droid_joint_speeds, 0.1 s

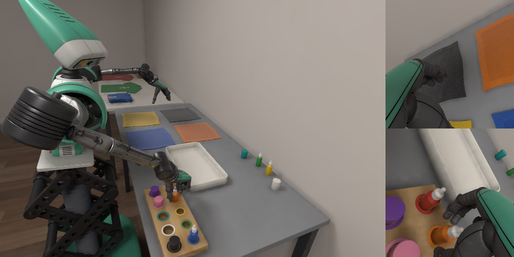R joints 31 116 -59 129 121 -18 -44, 334 -361 874, 1 -3 -100, 79 62 -1, 43, tips 15 18 125, 24 75 126, 7 76 126, -10 40 66, -21 40 59. L joints 80 79 -67 120 60 -76 57, 499 324 1014, 1 -1 -100, -97 -26 0, 96, tips 15 12 123, 21 -106 124, 4 -106 125, -13 -107 122, -28 -104 102. Torso joints 257. Base. Camera 103 -945 1446, 40 81 -43, 90 -42 5

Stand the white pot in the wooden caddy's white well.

[0.18, 0.15, 0.04, 0.08, 0.13, -0.18, 0.00, 0.55, 0.000, 0.000, 0.000, 0.000, 0.000, 0.000, 0.000, 0.000, 0.000, 0.000, 0.000, 0.000, 0.000, 0.000, 0.000, 0.00, 0.00, 0.00, 0.00, 0.00, 0.00, 0.00, 0.00, 0.000, 0.000, 0.000, 0.000, 0.000, 0.000, 0.000, 0.000, 0.000, 0.000, 0.000, 0.000, 0.000, 0.000, 0.000, 0.000, 0.000, 0.000, 0.00]
